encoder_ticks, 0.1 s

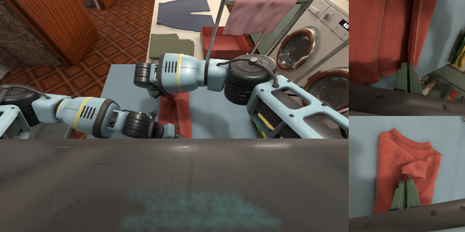R joints 104 -7 -102 68 59 -95 55, 543 23 842, 34 -38 -86, 33 -81 49, 4. L joints 94 34 -108 129 47 -37 107, 300 -25 831, 0 -68 -73, 0 -73 68, 2. Torso joints 429. Base. Head 0 63. Camera 165 0 1318, 45 0 -89, 0 -100 0
3228,1967,886,2825,2725,971,2670,4,3121,2438,824,3514,2587,1626,3261,2,429,0,0,2048,2048,2766

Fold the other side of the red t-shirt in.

3227,1972,889,2831,2723,974,2679,8,3130,2426,825,3515,2597,1602,3268,12,429,0,0,2048,2048,2765
